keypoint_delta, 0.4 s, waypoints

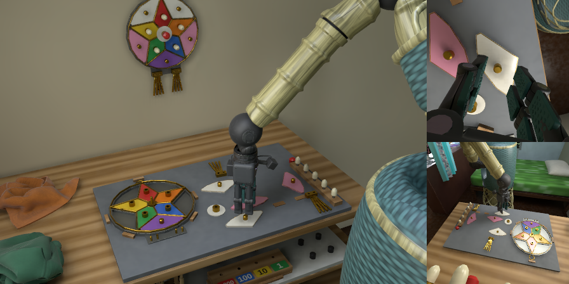R 68 769 1016, 0 100 -1, -21 -1 -98, 40. Camera 1626, -1 49 87, 100 3 0

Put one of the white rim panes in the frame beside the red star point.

R500539500501499500501499500
